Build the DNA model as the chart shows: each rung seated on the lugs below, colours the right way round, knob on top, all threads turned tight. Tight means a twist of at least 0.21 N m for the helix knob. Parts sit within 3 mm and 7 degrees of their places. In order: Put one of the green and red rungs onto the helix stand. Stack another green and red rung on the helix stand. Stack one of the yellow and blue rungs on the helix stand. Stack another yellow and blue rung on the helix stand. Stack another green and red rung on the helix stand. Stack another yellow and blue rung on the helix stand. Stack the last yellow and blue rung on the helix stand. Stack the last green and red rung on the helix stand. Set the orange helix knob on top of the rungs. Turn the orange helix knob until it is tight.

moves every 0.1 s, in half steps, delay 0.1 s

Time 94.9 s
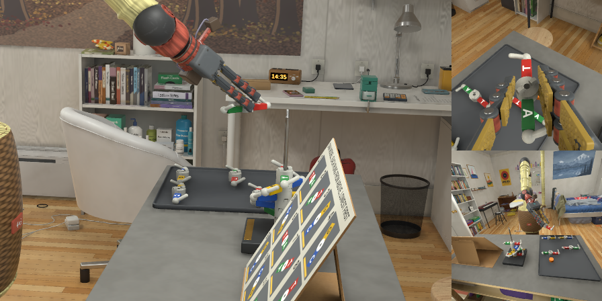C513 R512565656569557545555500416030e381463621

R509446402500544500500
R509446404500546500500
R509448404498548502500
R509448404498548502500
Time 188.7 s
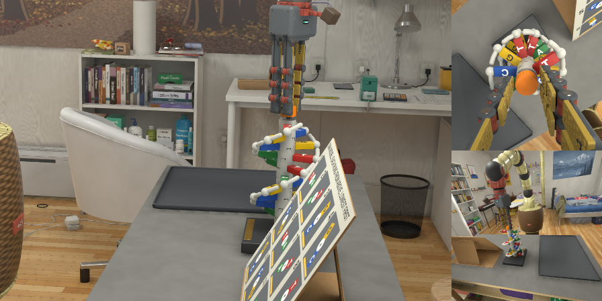C513 R531559602500600499438499421029e430461613

hold
hold
hold
R496496498500502500500
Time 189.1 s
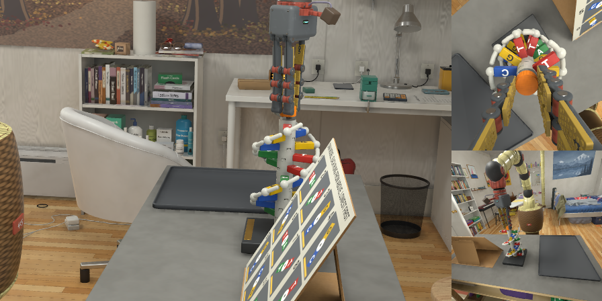C513 R531559602500600499438499421028e430461613

R496496498500524500500
R496496498500552500500
R496496498500582500500
R496496498500602498500
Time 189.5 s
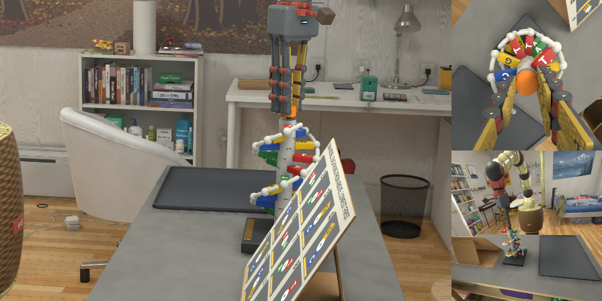C513 R531559602500600500415500448027e430460613

R496496498500610498500
R498496498500612500500
R498496498500612500500
R498496498500612498500
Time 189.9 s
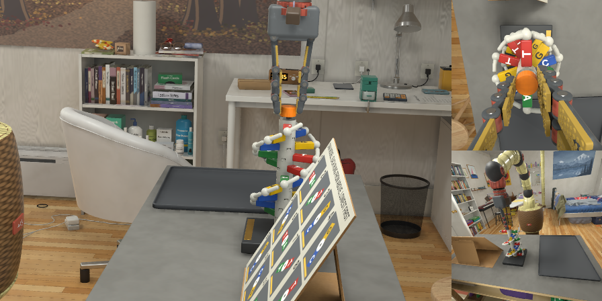C513 R531559602500600500401500516027e430460613

R498496498500614498500
R498496498500614498500
R498496498500614500500
R498496496498612500500
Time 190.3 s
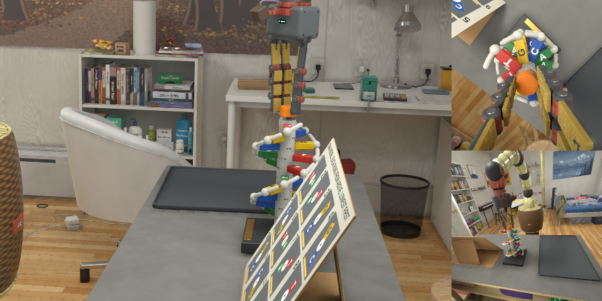C513 R531559602500600500455500589027e430460612

R498496496498612498500
R498496496498614498500
R498496496498614498500
R498496496498612500500
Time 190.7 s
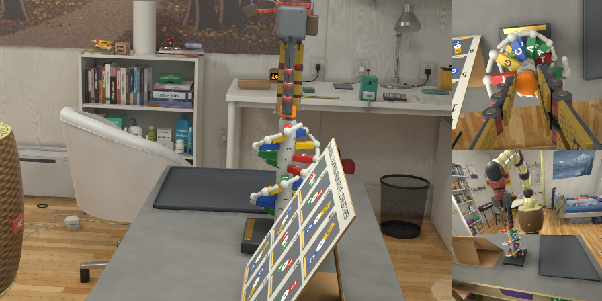C513 R531559602500600500535500594027e430460612

R498496496498612500500
R498496496498614500500
R498496496498614500500
R498496494498612500500
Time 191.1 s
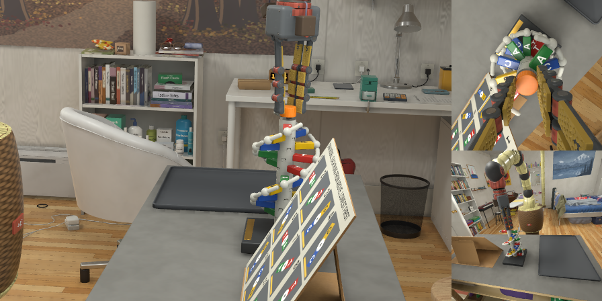C513 R531559602500600501593500537027e430460612

R498496494498612500500
R496496496498614500500
R496496496498614500500
R496496496498612500500
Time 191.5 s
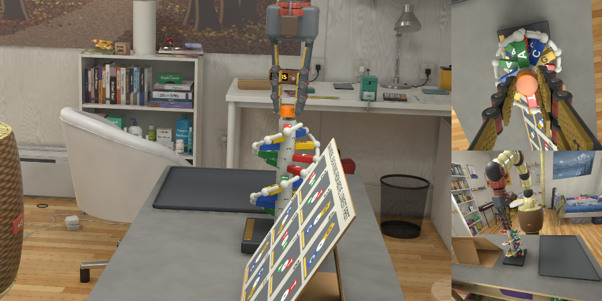C513 R531559602500600501594500466027e430460612

R496496496498612500500
R496496496498610502500
R496496496498592502500
R496496496498568500500
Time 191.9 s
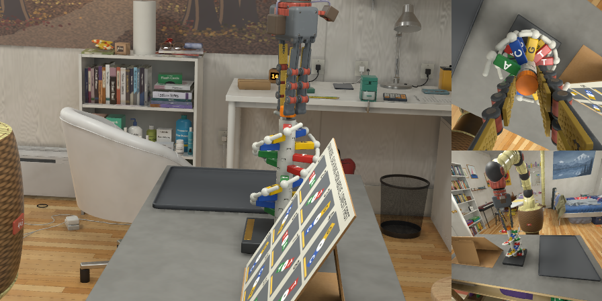C513 R531559602500600500534500406027e430460613

R496496496500538500500
R496496496500514500500
hold
hold
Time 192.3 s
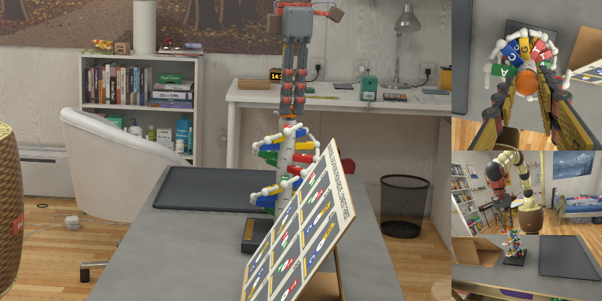C513 R531559602500600500517500401027e430460612

R496496496498500500511
hold
R496496496500498500500
hold
hold
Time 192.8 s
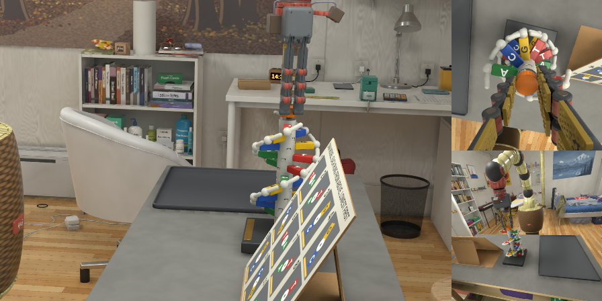C513 R531559602500600500517500401028e430460612

R496496498
hold
hold
R498498500500486500500
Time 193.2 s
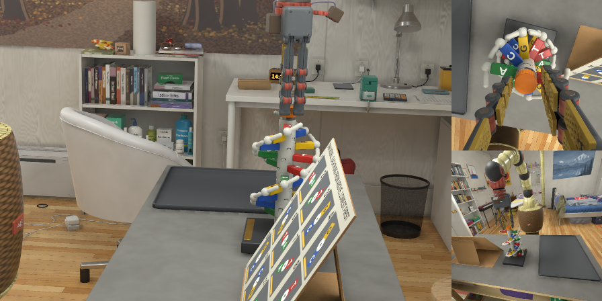C513 R531559602500600500518500402038e430460612

R498498500500462500500
R496496498500434500500
R496496498500410500500
R496496498500396500500
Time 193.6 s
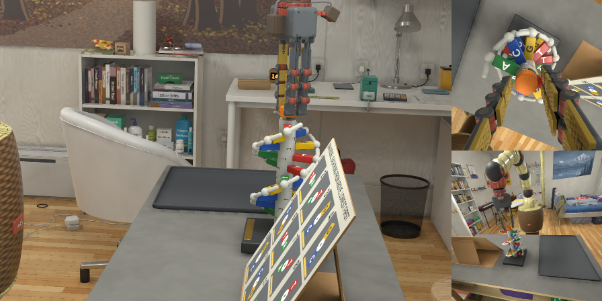C513 R531559602500600500558500419038e430460613

R498496500500390500500
R498496500500390500500
R498498498500390500500
R496498498500390500500
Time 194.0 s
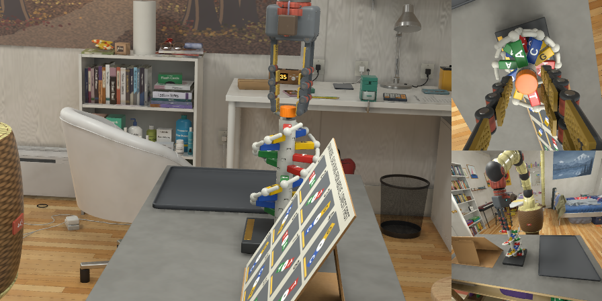C513 R531559602500600499599500486038e430460613

R496496498502390500500
R496496498502390500500
R498496498500388500500
R498498498500388500500
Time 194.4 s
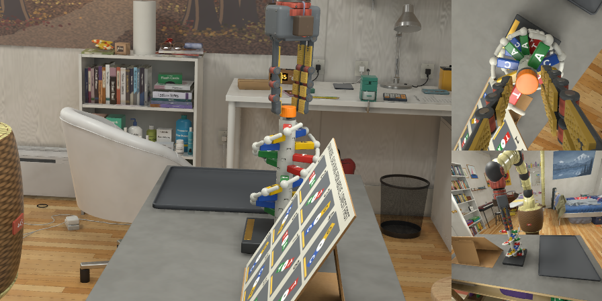C513 R531559602500600500578500563038e430459613

R498498500500390500500
R496498498500390500500
R496496498500390500500
R496496498500390500500
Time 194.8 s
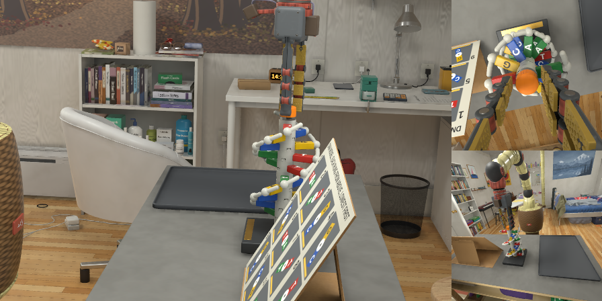C513 R531559602500600500508500600038e430459612

R498496500500390500500
R498498500500390500500
R498498498500390500500
R496498498500390500500
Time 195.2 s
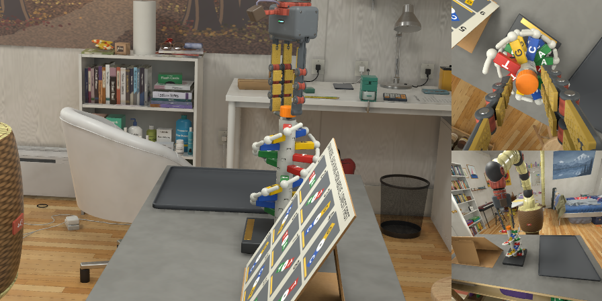C513 R531559602500600500433500574038e430460613

R496496498500390500500
R496496500500388500500
R498496500500388500500
R498498498500400500500
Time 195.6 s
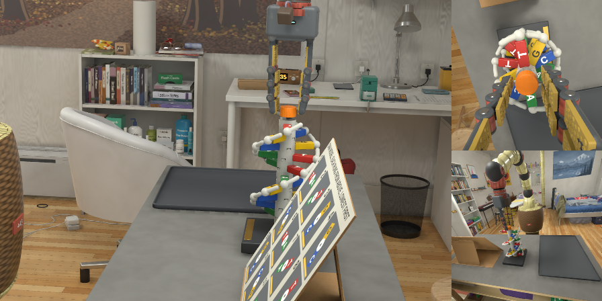C513 R531559602500600500400500502038e430459613

R498496498500420500500
R496496498500448500462
hold
R496496500500494500500
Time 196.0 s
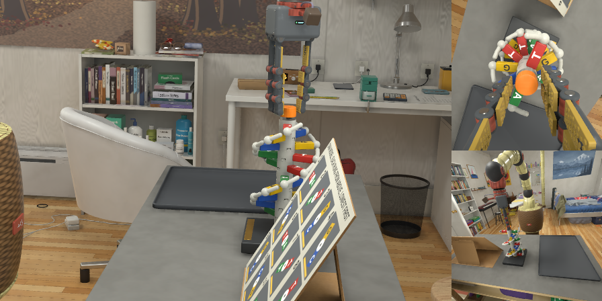C513 R531559602500600499407500462038e430459613

hold
R498498498
R498498498
hold
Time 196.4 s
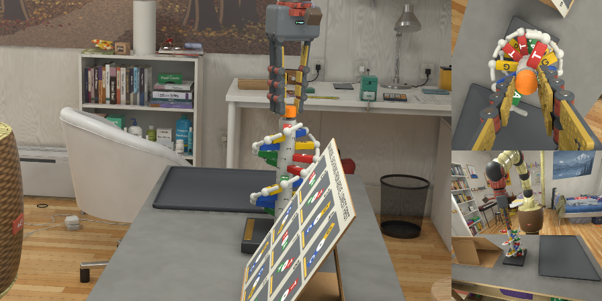C513 R531559602500600499408500461028e430459613

hold
hold
hold
R496496498500514500500
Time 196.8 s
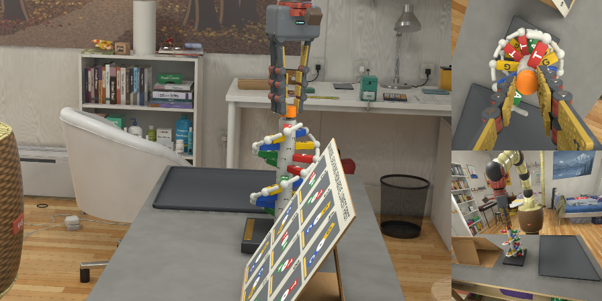C513 R531559602500600500408500461027e430459613

R496496498500538500500
R496496498500566500500
R496496498500592500500
R496496498500608500500
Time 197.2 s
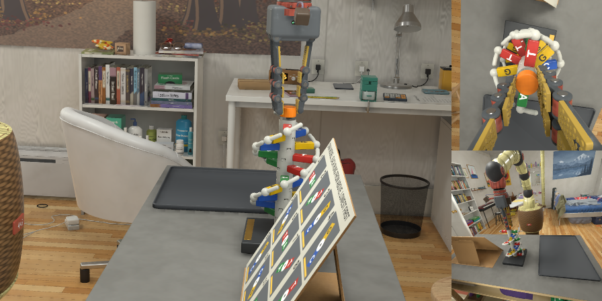C513 R531559602500600500400500505027e430459613

R496496498500612500500
R496496498500612500500
R496496498500612500500
R496496498500612500500
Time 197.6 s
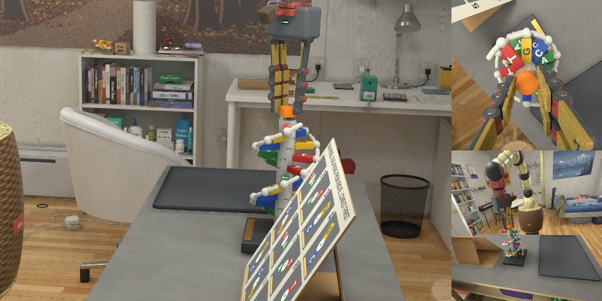C513 R531559602500600500429500570027e430459613

R496498498498610500500
R496498498498610500500
R496498498498612500500
R496498498500612498500
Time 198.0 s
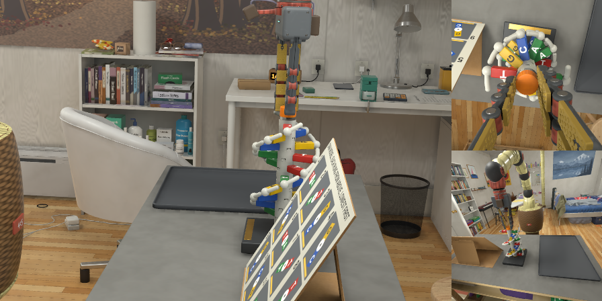C513 R531559602500600500502500600027e430459612

R496498498498612498500
R498498498500612500500
R498498498500612500500
R498498498500606500500
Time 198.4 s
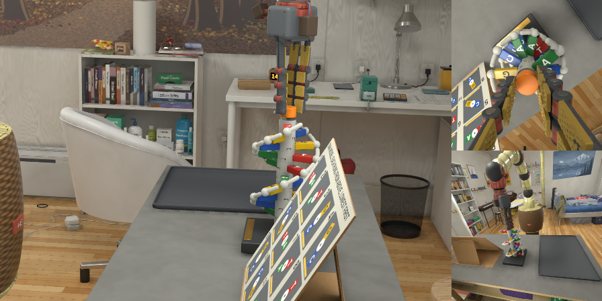C513 R531559602500600500575500566027e430459613

R498498498500598500500
R498498496500588500500
R498498496500578500500
R498496496500568500500
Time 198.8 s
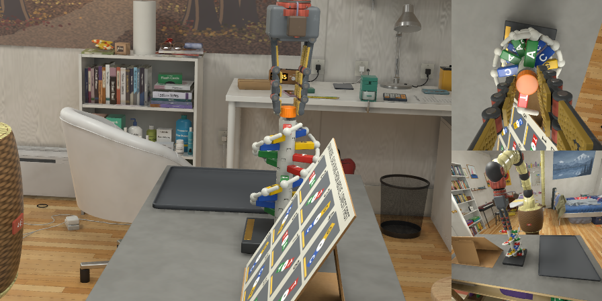C513 R531559602500600500600500497027e430459612

R496496496498562500500
R496496496498558500500
R496496498500554498500
R496496498500548498500
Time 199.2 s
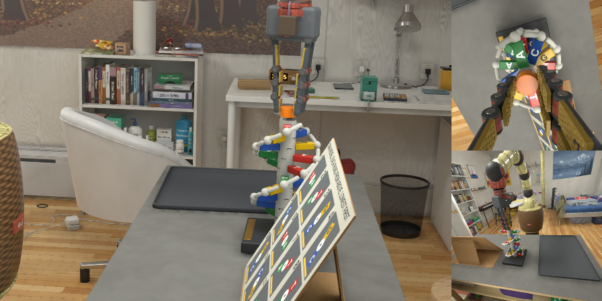C513 R531559602499600500592500461028e430459613

R494496498500542498500
R494498498500530500500
R494498498500516500500
hold
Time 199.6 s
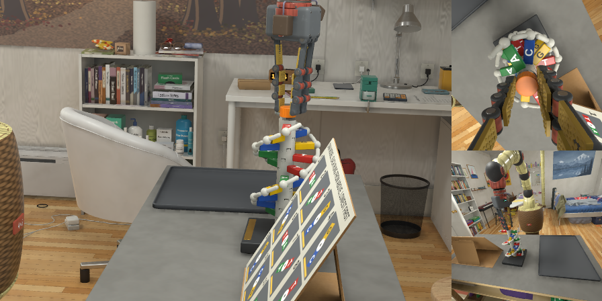C513 R531559602500600500580500440027e430459613

hold
R496498498500512500500
R496498498500522500500
R496498498500526500500
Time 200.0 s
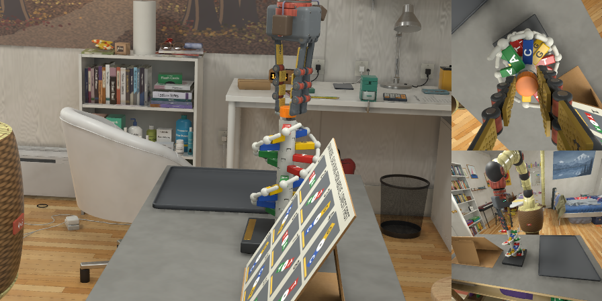C513 R531559602500600500575500434027e430459613

R494498498500524500500
R494496500500516500500
R496496500500508500500
hold
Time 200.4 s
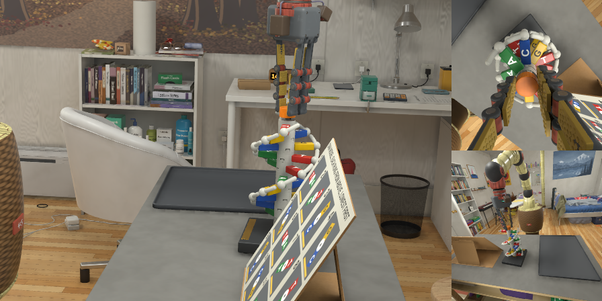C513 R531559602500600500568500426027e430459612

hold
hold
R498496502500502500525
hold
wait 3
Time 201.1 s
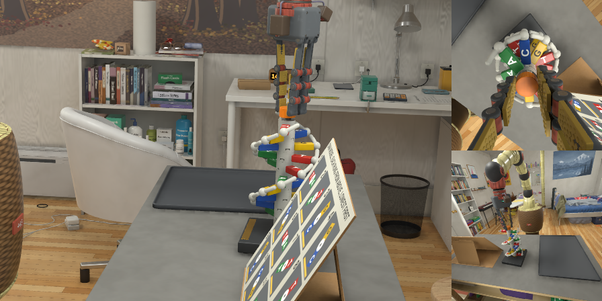C513 R531559602500600500567500426031e430459613

hold
hold
hold
R496494498
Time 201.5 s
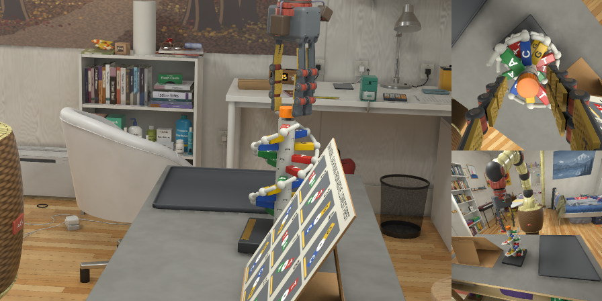C513 R531559602500600500567500426053e430459613

R490476498500498500500
R478456499500492500500
R454442502500482500500
R428440506500474500500
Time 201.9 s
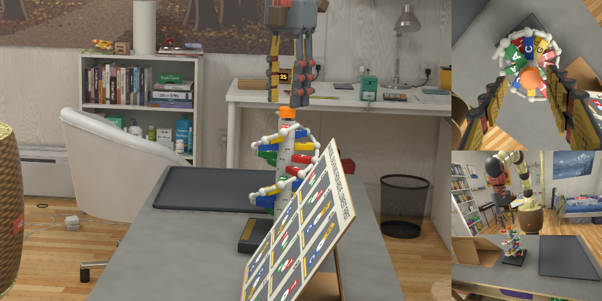C513 R527553602500600500572500430053e425454613

R412446507500468500500
R408458507500466500500
R412472507500466502500
R420480505502468502500
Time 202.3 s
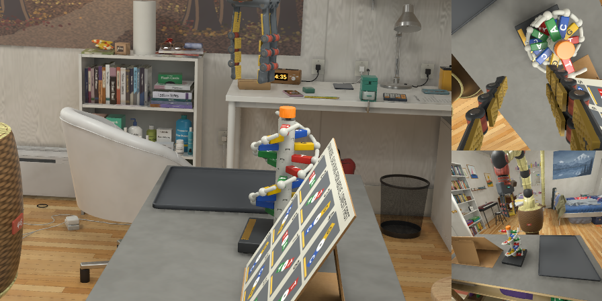C513 R508544604501600499586499449053e407443615

R438486504502476502500
R458490503500484502500
R478494501
hold
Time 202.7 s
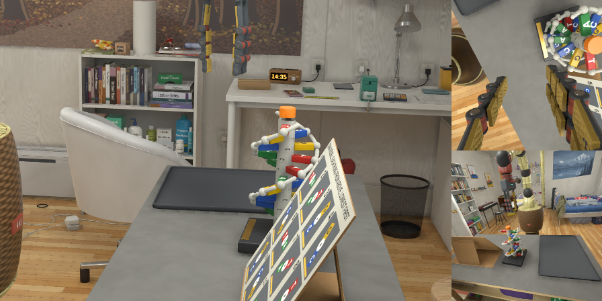C513 R499542605501600500592499461053e399439616

hold
hold
R496496498
hold
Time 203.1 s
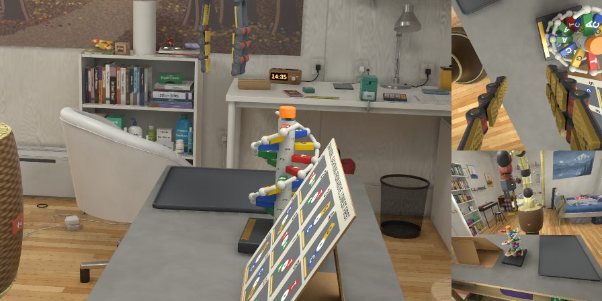C513 R499542605500600500592500461053e399439616

hold
hold
hold
hold
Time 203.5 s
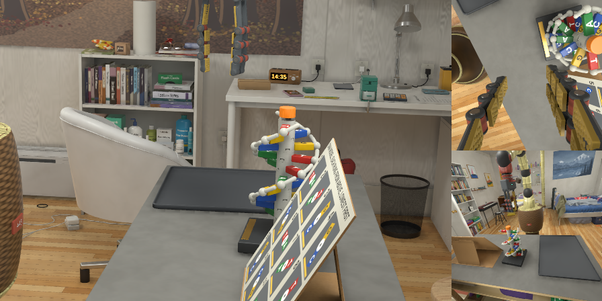C513 R499542605500600500592500461053e399439616

hold
hold
hold
hold
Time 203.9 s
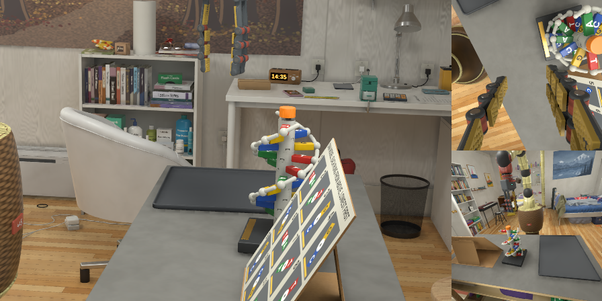C513 R499542605500600500592500461053e399439616

done
